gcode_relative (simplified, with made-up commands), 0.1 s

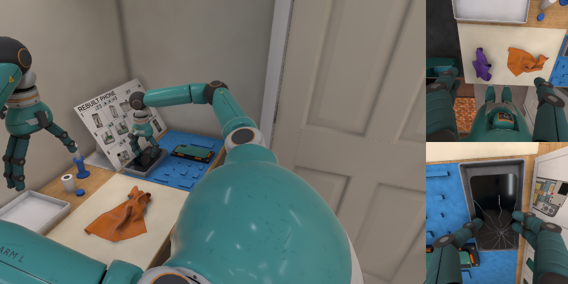R 544 -413 54, 0 0 -100, 100 0 0, 51, tips 0 -34 146, 12 34 147, -12 34 147. L 481 45 313, 0 0 -100, 0 -100 0, 126, tips 0 75 145, 12 -74 147, -12 -74 147. Base. Camera -37 379 664, 29 -81 -50, -94 -34 2

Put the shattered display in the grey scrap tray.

T1 G91 G1 X0.0 Y-0.1 Z-4.6 A0.0 B0.0 C0.0 S36.4
